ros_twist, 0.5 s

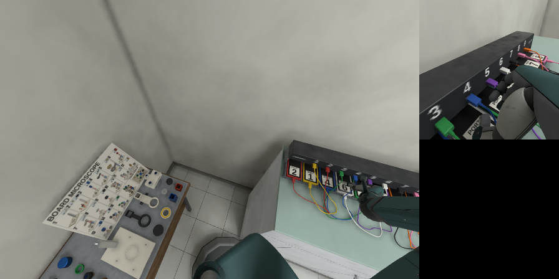R 676 114 83, 36 54 -76, 83 -55 0, 15, tips 17 26 106, 17 68 108, 6 44 74. Base. Head 60 55. Camera -24 236 784, 29 50 -82, 87 -50 0

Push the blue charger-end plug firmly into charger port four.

twist: {linear: {x: 0.009, y: 0.022, z: -0.027}, angular: {x: -0.01, y: 0.00, z: 0.03}}
gripper: {position: 0.015}
thumb: {thumb_x: 0.000, thumb_y: 0.000, thumb_z: 0.000}
index: {index_x: 0.000, index_y: 0.000, index_z: 0.000}
middle: {middle_x: 0.000, middle_y: 0.000, middle_z: 0.000}
cmd_vel: {linear: {x: 0.000, y: 0.000}, angular: {z: 0.000}}
head: {pan: 0.00, tilt: 0.00}
